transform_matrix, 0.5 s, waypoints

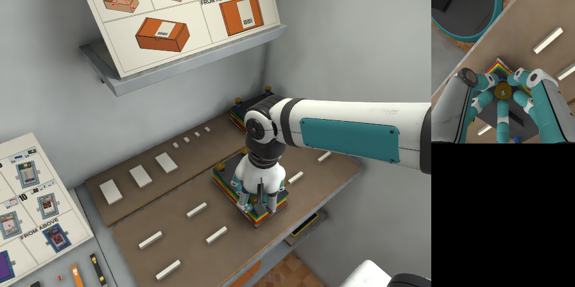R 408 26 110, 0 0 -100, 99 -16 0, 33, tips 0 -24 147, 23 -8 147, 14 20 147, -15 20 147, -23 -7 146. Base. Camera 186 309 648, 57 -42 -70, -60 -80 -1
matrix: 0.163 0.987 0.000 0.408 0.987 -0.163 -0.003 0.026 -0.003 0.001 -1.000 0.110; gripper: 0.033; thumb: 0.000 -0.024 0.147; index: 0.023 -0.008 0.147; middle: 0.014 0.020 0.147; ring: -0.015 0.020 0.147; little: -0.023 -0.007 0.146
base: 0.000 0.000 0.000

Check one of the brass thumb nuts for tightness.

matrix: 0.172 0.985 0.000 0.408 0.985 -0.172 -0.004 0.026 -0.004 0.000 -1.000 0.103; gripper: 0.019; thumb: 0.000 -0.021 0.146; index: 0.014 -0.005 0.147; middle: 0.009 0.013 0.147; ring: -0.010 0.013 0.147; little: -0.016 -0.006 0.146
